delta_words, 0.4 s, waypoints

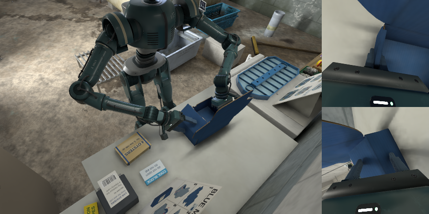R 163 714 481, 87 49 6, -49 87 1, 77. L 376 775 601, 24 91 -33, -83 1 -55, 9. Base. Camera 802, 3 77 64, 100 -4 0

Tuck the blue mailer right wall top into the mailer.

R right 15 down 5 tipnear 10 ccw 2 tipleft 13 close 5 L down 8 tipnear 1 cw 1 tipright 1 close 9 B500500500
